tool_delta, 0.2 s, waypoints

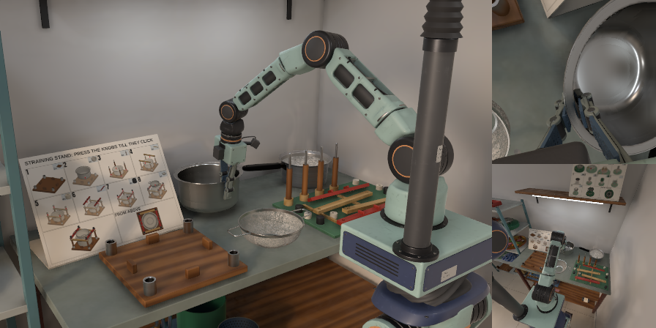R -60 616 1564, -9 99 14, -56 -17 81, 11. Base. Camera 1551, 0 32 95, 100 -1 0

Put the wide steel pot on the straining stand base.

R499507459498500500489 B500500500
